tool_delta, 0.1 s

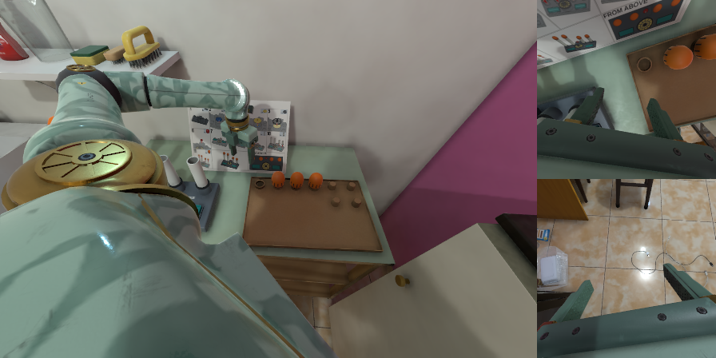R 95 877 -594, -4 81 -59, -97 -16 -16, 110. L -91 435 489, 0 100 0, 83 0 -55, 68. Base. Head 50 49. Camera 1393, 0 75 66, 100 0 0

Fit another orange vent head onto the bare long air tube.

R500500500 L530541522500500511500 B500500500
